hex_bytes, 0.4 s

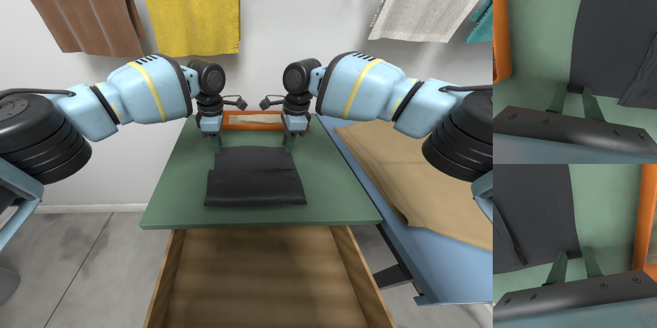R 133 338 423, 0 100 -1, -1 1 100, 30. L -93 337 419, 1 100 1, 0 1 -100, 31. Base. Head 0 45. Camera 1155, 0 71 71, 100 0 0

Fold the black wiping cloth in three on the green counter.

8037FE817800800800B9B8067FF822800800800B8F800800800800800
